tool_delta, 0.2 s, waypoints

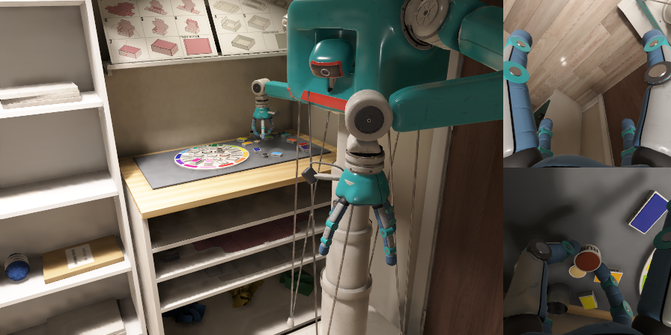R 35 481 1707, 0 100 1, -100 0 3, 25, tips 0 -19 123, 93 0 111, 0 20 123, -90 0 114. L 171 352 581, 0 100 0, -44 0 90, 126, tips 0 73 123, 73 0 123, 0 -73 123, -73 0 123. Base. Camera 550, -1 35 94, 100 4 0

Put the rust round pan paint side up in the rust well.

R542553499500500500485t500502499i500500500m500497499r496500496 L500500500
